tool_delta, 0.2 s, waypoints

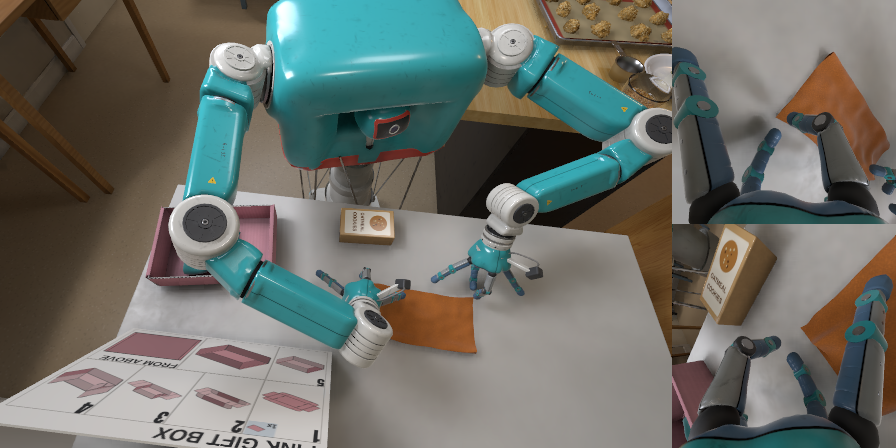R 89 689 217, 9 76 64, -22 65 -73, 14, tips 0 -14 123, 93 0 111, 0 14 123, -94 0 111. L 349 696 206, -7 84 -54, -12 -55 -83, 14, tips 0 14 123, 96 0 109, 0 -14 123, -96 0 108. Base. Camera 1488, 4 88 47, 100 -5 0

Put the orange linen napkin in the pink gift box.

R497496494491501500499t500499500i503500497m500500500r497500497 L501500495500500500501i500500500m500500500r501500501 B500500500
